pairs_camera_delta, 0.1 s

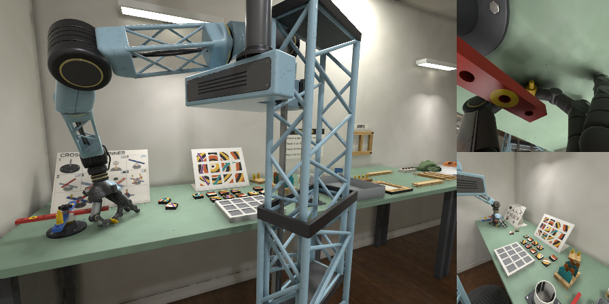R -473 286 846, 21 97 10, 29 -16 94, 10, tips 0 -21 157, 30 117 163, 0 13 159, -30 109 170. Base. Camera 392, 0 -99 -12

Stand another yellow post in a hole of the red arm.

position x=+10 y=-25 z=-7 rotation rx=+0.6 ry=-2.5 rz=+3.9 grip=-10 thumb thumb_x=+0 thumb_y=+14 thumb_z=-7 index index_x=+0 index_y=-8 index_z=+6 middle middle_x=+0 middle_y=-20 middle_z=-11 ring ring_x=+0 ring_y=-1 ring_z=+0 | base forward=+0 left=+0 turn_left=+0.0
